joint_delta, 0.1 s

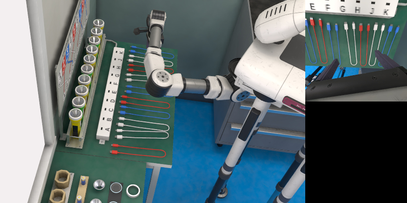R joints -51 100 80 112 78 95 73, 690 -45 927, 2 0 -100, 70 -71 2, 110. Torso joints 561. Base. Camera 24 1297 2285, 28 -60 -75, -84 -53 12

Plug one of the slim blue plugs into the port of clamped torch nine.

R545522508518560527466500
